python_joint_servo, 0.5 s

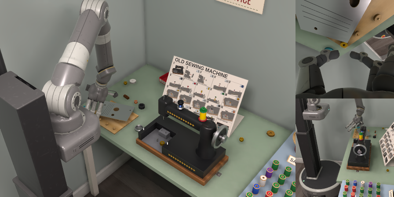R joints -24 58 7 108 -134 -28 -43, 418 320 53, -23 27 -93, -76 -65 0, 28, tips 0 -27 157, 30 124 157, 0 25 160, -30 124 157. Torso joints 862. Base. Camera -494 -939 1321, 57 54 -62, 67 -74 -2
arm.servo_j([-0.424, 1.012, 0.114, 1.876, -2.335, -0.488, -0.743])
arm.gripper.move(0.028)
arm.move_thumb(0.000, -0.027, 0.157)
arm.move_index(0.030, 0.124, 0.157)
arm.move_middle(0.000, 0.025, 0.160)
arm.move_ring(-0.030, 0.124, 0.157)
torso.move(0.862)
base.move(0.000, 0.000, 0.000)

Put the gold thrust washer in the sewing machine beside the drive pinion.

arm.servo_j([-0.417, 1.067, 0.118, 1.840, -2.331, -0.469, -0.770])
arm.gripper.move(0.029)
arm.move_thumb(0.000, -0.027, 0.158)
arm.move_ring(-0.030, 0.124, 0.158)
